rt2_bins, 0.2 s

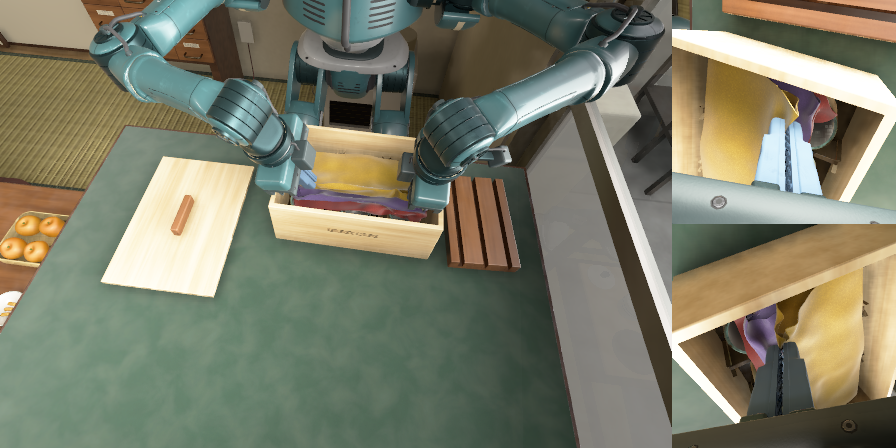R 449 -28 851, -28 31 -91, -95 3 30, 2. L 450 155 851, -30 -4 -95, 95 -2 -30, 2. Base. Camera 828 56 1342, -52 -5 -85, -12 99 2

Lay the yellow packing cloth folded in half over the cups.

0 132 128 123 128 128 128 255 132 128 123 128 128 128 255 128 128 128
